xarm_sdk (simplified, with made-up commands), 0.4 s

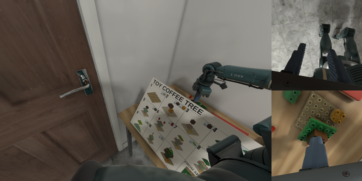R 388 -539 99, 0 0 -100, -84 55 0, 0. L 284 269 500, 0 -1 -100, -7 -100 1, 42. Base. Camera 108 -31 554, 71 -28 -65, -37 -93 0
right.set_servo_cartesian([387.5, -538.5, 99.5, 179.9, -0.2, -123.3])
right.set_gripper_position(0)
left.set_servo_cartesian([284.5, 268.6, 499.6, 179.5, 0.0, -3.9])
left.set_gripper_position(321)
base.move(0.0, 0.0, 0.0)

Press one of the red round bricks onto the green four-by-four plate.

right.set_servo_cartesian([389.2, -534.3, 95.1, 179.9, -0.2, -123.3])
left.set_servo_cartesian([284.5, 268.7, 499.6, 179.5, 0.0, -3.9])
base.move(-0.1, 0.0, 0.0)
